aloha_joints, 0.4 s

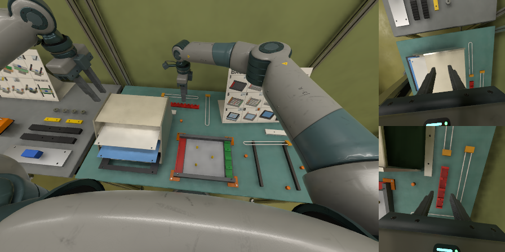R joints 88 -3 -103 59 -85 78 -26, 682 94 93, -1 -1 -100, 100 -3 -1, 53. L joints 76 71 -58 120 95 -108 -41, 477 419 267, 0 0 -100, 100 0 0, 40. Torso joints 775. Base. Head 6 57. Camera 126 10 636, 53 5 -84, 10 -100 0
[1.328, 1.234, -1.009, 2.092, 1.663, -1.893, -0.717, 0.31, 1.541, -0.055, -1.795, 1.037, -1.481, 1.369, -0.457, 0.41, 0.775, 0.000, 0.000, 0.000, 0.099, 0.999]

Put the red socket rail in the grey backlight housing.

[1.328, 1.234, -1.008, 2.093, 1.663, -1.893, -0.717, 0.31, 1.490, -0.062, -1.816, 1.014, -1.513, 1.322, -0.464, 0.41, 0.775, 0.000, 0.000, 0.000, 0.097, 0.997]
